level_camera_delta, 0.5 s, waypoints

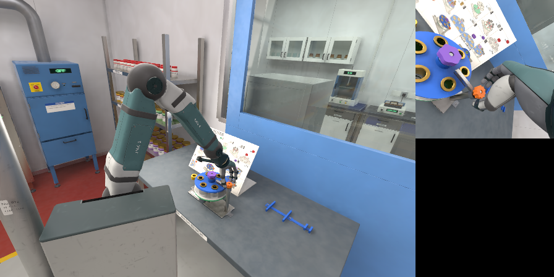R 123 549 759, 13 99 -11, 62 0 79, 45, tips 15 17 125, 21 76 126, 4 77 125. Base. Camera 729, 2 40 92, 100 -5 0

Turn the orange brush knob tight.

R500508502500500500482t500509500i500489500m500490500 B500500500
